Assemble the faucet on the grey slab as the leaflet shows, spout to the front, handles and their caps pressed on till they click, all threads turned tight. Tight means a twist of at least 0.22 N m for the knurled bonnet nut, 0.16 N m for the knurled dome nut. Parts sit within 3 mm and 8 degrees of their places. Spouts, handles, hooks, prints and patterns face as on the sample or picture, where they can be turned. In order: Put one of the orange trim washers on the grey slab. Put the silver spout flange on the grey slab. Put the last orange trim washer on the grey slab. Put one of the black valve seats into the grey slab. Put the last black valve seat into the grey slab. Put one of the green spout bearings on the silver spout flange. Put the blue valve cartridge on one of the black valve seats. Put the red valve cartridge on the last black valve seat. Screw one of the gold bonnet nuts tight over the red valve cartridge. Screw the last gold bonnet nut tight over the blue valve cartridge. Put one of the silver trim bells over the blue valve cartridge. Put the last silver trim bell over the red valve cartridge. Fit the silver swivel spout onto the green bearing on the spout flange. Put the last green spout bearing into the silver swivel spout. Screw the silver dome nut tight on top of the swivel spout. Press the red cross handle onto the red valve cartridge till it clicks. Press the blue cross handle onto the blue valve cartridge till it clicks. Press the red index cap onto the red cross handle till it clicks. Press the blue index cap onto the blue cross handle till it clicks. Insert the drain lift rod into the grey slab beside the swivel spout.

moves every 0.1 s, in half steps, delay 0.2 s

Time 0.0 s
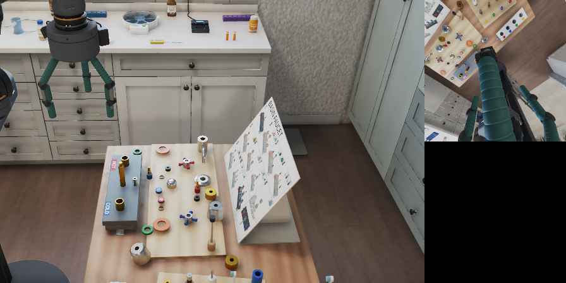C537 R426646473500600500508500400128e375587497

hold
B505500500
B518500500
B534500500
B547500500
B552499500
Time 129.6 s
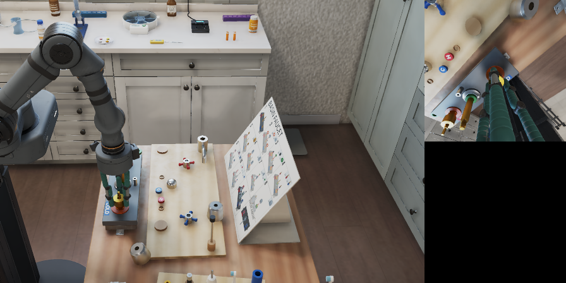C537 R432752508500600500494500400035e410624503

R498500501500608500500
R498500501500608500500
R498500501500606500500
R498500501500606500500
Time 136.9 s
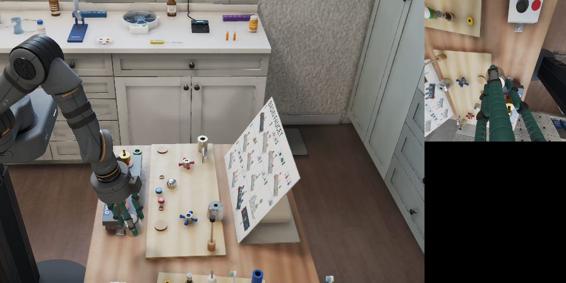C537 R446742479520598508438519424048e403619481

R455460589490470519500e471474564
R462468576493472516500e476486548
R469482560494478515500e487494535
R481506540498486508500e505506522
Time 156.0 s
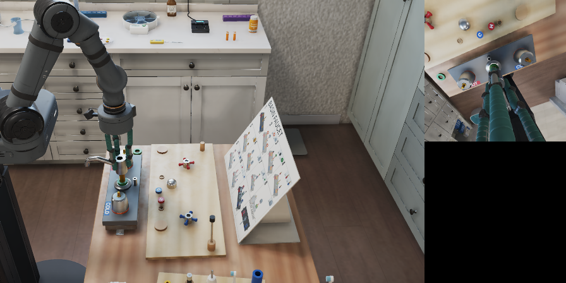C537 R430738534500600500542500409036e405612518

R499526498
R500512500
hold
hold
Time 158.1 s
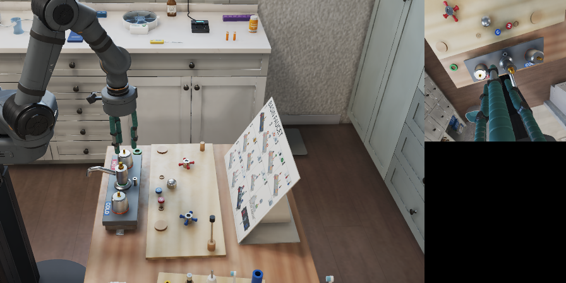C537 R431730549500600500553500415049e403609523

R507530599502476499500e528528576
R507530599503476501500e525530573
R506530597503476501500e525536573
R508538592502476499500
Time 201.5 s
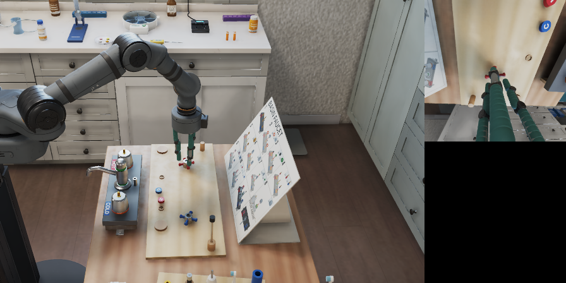C537 R480761572500600500441500419038e443648547

R500500500500502500500
hold
hold
hold
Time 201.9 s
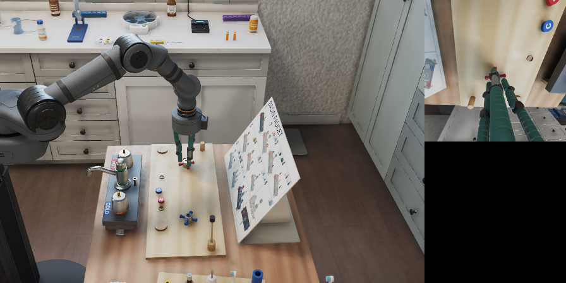C537 R480762572500600500441500419026e443649547

hold
R492482498500494500500
R482462496500488500500
R458446491500470500500
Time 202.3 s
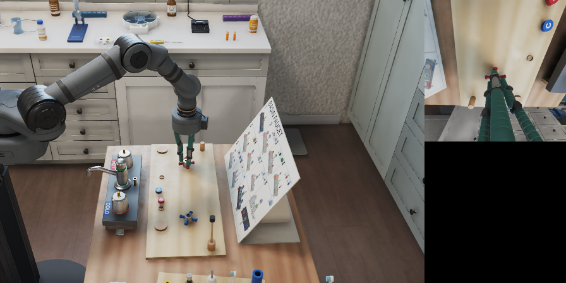C537 R480761571500600500441500419022e443649547

R433444487498450501500
R420444483498440501500
R414446481499438503500
R414448481499436503500
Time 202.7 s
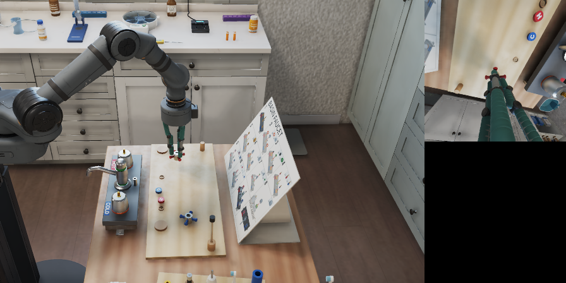C537 R470750569501600500465501406022e436639544

R411448481499436503500
R412448482499436503500
R412448482499438503500
R415450483497438504500
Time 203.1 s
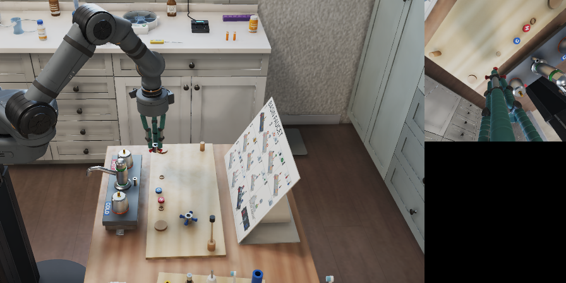C537 R451739565501600501512500401022e421625538

R420454483497440504500
R432472485499446503500
R448492488499458503500
R469516494499476503500e488504500
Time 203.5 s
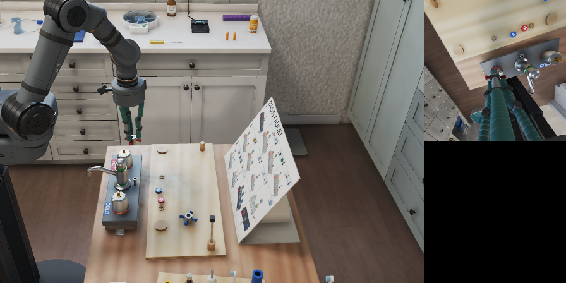C537 R434729561501600500553500415022e407614532

R485530497
R495524498
R497508499500500500500
hold
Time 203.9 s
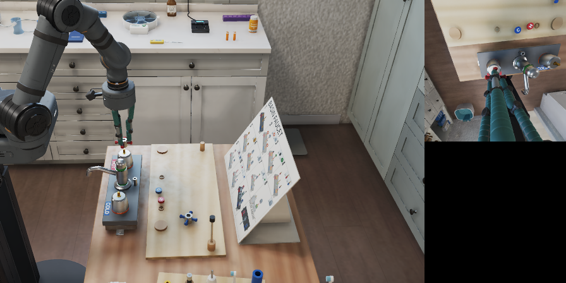C537 R428733560500600500566500425022e403614531

hold
R501508502500490500500
R501514502500482500500
R500518500
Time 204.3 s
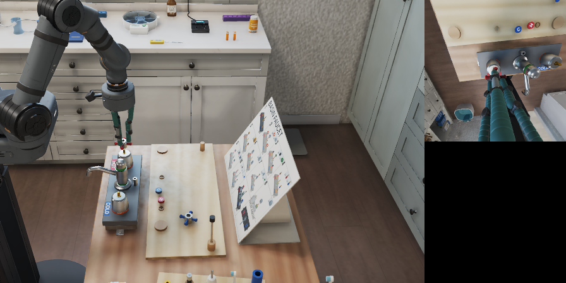C537 R428733560500600500566500425022e403614531

R500518500
R499520498
R500520500
R500524500
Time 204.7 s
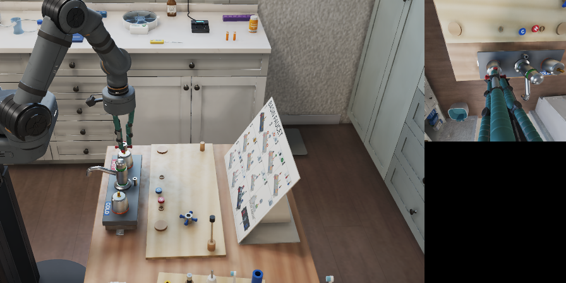C537 R428737560500600500572500430022e405616533

R500526500500498500500
R500524500
hold
hold
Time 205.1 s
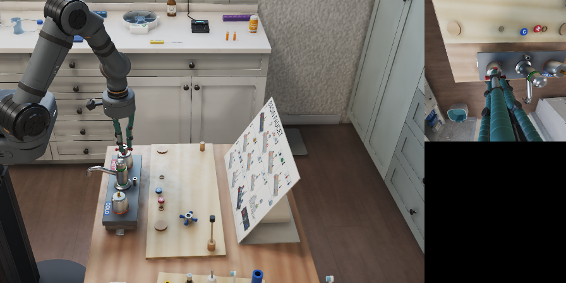C537 R428739560501600500572500431022e406617535

R500510500
R500500500
R500496500
hold
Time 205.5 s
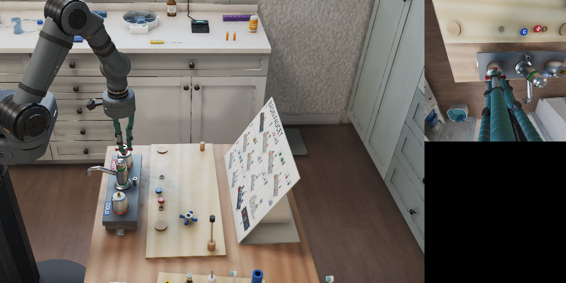C537 R428739560500600500572500431022e406617535

hold
R500498500
R500498500500500500510
hold
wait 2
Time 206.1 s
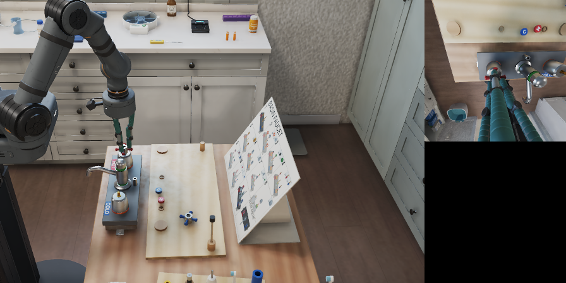C537 R428739560500600500572500431022e406617535

R500502500
hold
hold
hold
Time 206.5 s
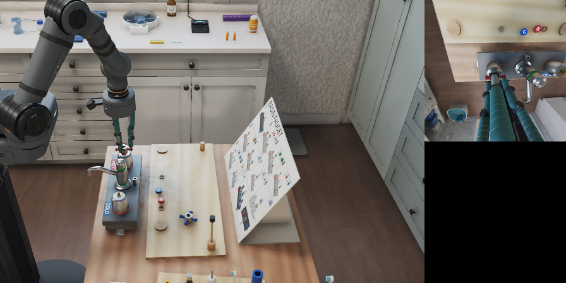C537 R428739560500600500572500431032e406617534

R500476500
R502452499
R507434492
R515432482500502500506
